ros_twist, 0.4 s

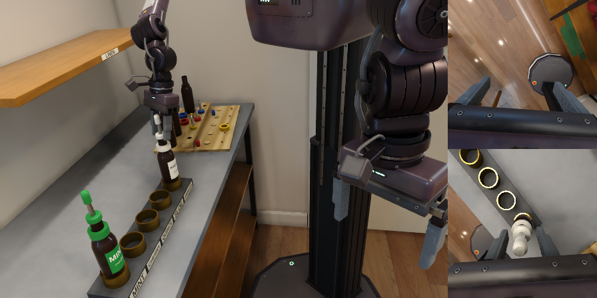R 325 -303 216, 24 3 -97, 10 -100 0, 48. L 336 366 296, 0 0 -100, 0 -100 0, 110. Base. Camera 678 529 637, -49 -72 -49, -79 61 -11

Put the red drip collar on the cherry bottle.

right_twist: {linear: {x: 0.004, y: -0.012, z: 0.164}, angular: {x: 0.00, y: 0.00, z: 0.00}}
right_gripper: {position: 0.058}
left_twist: {linear: {x: 0.000, y: 0.000, z: 0.000}, angular: {x: 0.00, y: 0.00, z: 0.00}}
left_gripper: {position: 0.110}
cmd_vel: {linear: {x: 0.000, y: 0.000}, angular: {z: 0.000}}
